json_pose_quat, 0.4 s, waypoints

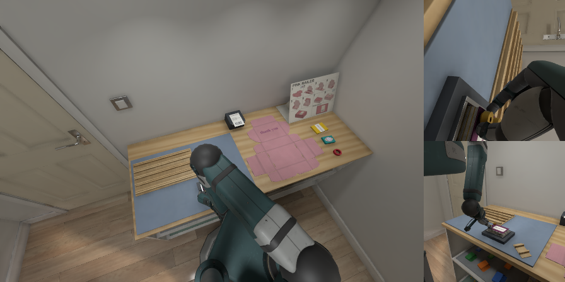R 226 345 71, 61 19 -77, -30 95 0, 6, tips 15 33 124, 16 63 125, 6 44 73. Base. Head 26 57. Camera 2 204 1023, 48 24 -84, 44 -90 0
{"arm": {"position": [0.226, 0.345, 0.071], "rotation": [0.336, -0.143, 0.930, 0.051], "gripper": 0.006, "thumb": [0.015, 0.033, 0.124], "index": [0.016, 0.063, 0.125], "middle": [0.006, 0.044, 0.073]}, "base": [0.000, 0.000, 0.000], "head": [0.456, 1.001]}

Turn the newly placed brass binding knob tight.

{"arm": {"position": [0.228, 0.346, 0.071], "rotation": [0.128, 0.068, 0.990, -0.002], "gripper": 0.000, "thumb": [0.016, 0.047, 0.120], "index": [0.018, 0.049, 0.121], "middle": [0.006, 0.043, 0.068]}, "head": [0.454, 1.000]}
